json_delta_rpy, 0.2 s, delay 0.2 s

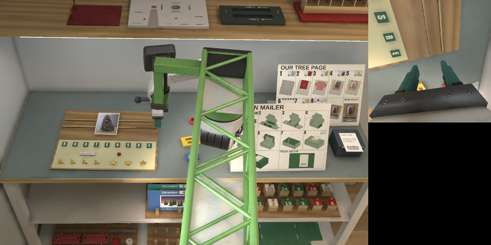R 767 259 900, 25 4 -97, 96 13 25, 56. Base. Camera -616 48 2225, 72 5 -69, 10 -99 3

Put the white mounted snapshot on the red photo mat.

{"arm": {"position": {"x": -11.4, "y": 58.0, "z": 1.0}, "rotation": {"roll": 0.9, "pitch": -5.0, "yaw": -0.6}}}
